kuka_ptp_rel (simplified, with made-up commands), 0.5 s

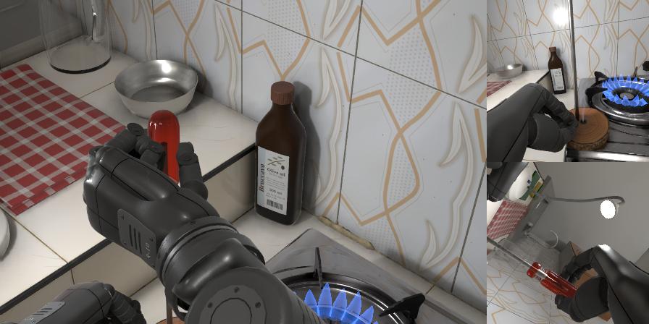R joints 83 1 -56 47 -60 32 34, 716 142 283, 88 48 -2, -48 88 2, 17, tips 17 30 124, 24 63 125, 7 62 125, -10 43 56, -22 41 51. L joints 61 38 -65 85 14 -39 91, 690 167 31, 49 -42 -76, -87 -32 -38, 0, tips 14 -42 123, 22 -51 126, 4 -50 125, -13 -51 122, -28 -53 109. Torso joints 265. Base. Camera 387 -188 626, 64 47 -61, 60 -80 0

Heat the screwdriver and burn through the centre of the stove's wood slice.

R: PTP_REL {A1 1.00, A2 0.39, A3 -1.46, A4 0.50, A5 -0.93, A6 0.03, A7 1.82}
R: GRIP(2.4)
